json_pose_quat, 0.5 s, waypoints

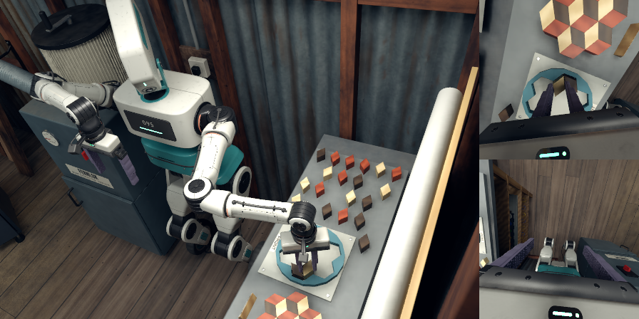R 370 42 1174, 0 0 -100, 0 -100 0, 128. L 315 638 929, 0 0 -100, 50 -87 0, 30. Base. Camera 877 923 2073, -55 -43 -71, -47 87 -16
{"right": {"position": [0.370, 0.042, 1.174], "rotation": [0.001, -1.000, 0.000, -0.001], "gripper": 0.128}, "left": {"position": [0.315, 0.638, 0.929], "rotation": [0.001, -0.966, -0.259, 0.000], "gripper": 0.030}, "base": [0.000, 0.000, 0.000]}

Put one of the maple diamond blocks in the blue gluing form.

{"left": {"position": [0.315, 0.638, 0.927], "gripper": 0.045}}
